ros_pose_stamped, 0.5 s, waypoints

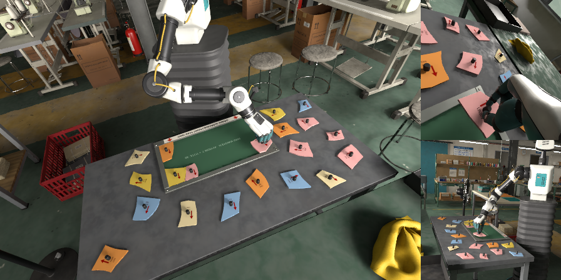R 341 -447 62, 1 -1 -100, 89 -46 1, 2, tips 15 34 124, 16 58 125, 7 44 66, -10 42 58, -22 41 53. Base. Camera 324 -1076 737, -22 66 -72, 98 18 -13
pose: {position: {x: 0.3407, y: -0.4468, z: 0.0621}, orientation: {x: 0.853, y: 0.521, z: 0.000, w: 0.004}}
gripper: {position: 0.0020}
thumb: {thumb_x: 0.0151, thumb_y: 0.0341, thumb_z: 0.1240}
index: {index_x: 0.0160, index_y: 0.0579, index_z: 0.1255}
middle: {middle_x: 0.0067, middle_y: 0.0443, middle_z: 0.0657}
ring: {ring_x: -0.0102, ring_y: 0.0415, ring_z: 0.0585}
little: {little_x: -0.0216, little_y: 0.0410, little_z: 0.0532}
base: {forward: 0.0000, left: 0.0000, turn_left: 0.000}

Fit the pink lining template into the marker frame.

pose: {position: {x: 0.3238, y: -0.4305, z: 0.0441}, orientation: {x: 0.834, y: 0.552, z: 0.001, w: 0.002}}
gripper: {position: 0.0000}
thumb: {thumb_x: 0.0171, thumb_y: 0.0401, thumb_z: 0.1230}
index: {index_x: 0.0170, index_y: 0.0515, index_z: 0.1235}
middle: {middle_x: 0.0066, middle_y: 0.0442, middle_z: 0.0655}
ring: {ring_x: -0.0104, ring_y: 0.0418, ring_z: 0.0584}
little: {little_x: -0.0208, little_y: 0.0402, little_z: 0.0538}
base: {forward: 0.0001, left: 0.0000, turn_left: 0.000}
